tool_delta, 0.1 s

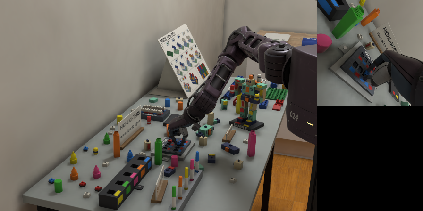R 75 705 1543, 10 96 25, -93 0 36, 4, tips 13 27 104, 13 48 105, 6 38 52, -8 35 47, -18 34 43. Base. Camera 1519, 0 35 94, 100 -1 0

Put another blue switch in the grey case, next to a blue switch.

R500500500500500500496t502515495i502486495m500500500r500500500l501500500 B500500500
